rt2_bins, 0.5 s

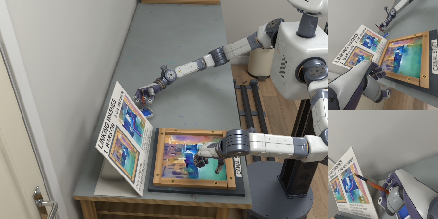R 757 -57 911, 21 93 -29, 97 -22 0, 0, tips 17 37 105, 19 56 107, 6 45 63, -10 42 56, -22 42 51. L 538 462 1003, 0 0 -100, -57 82 0, 40, tips 15 -19 124, 21 -74 125, 4 -74 125, -12 -75 122, -27 -77 109. Base. Camera 787 1311 1934, -8 -79 -61, -99 10 -1

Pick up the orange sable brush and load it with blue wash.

0 126 127 115 128 128 128 255 128 128 128 128 128 128 128 128 128 128 128 128 128 128 128 128 128 128 128 128 128 147 128 128 128 128 128 128 128 128 128 128 128 128 128 128 128 128 128 128
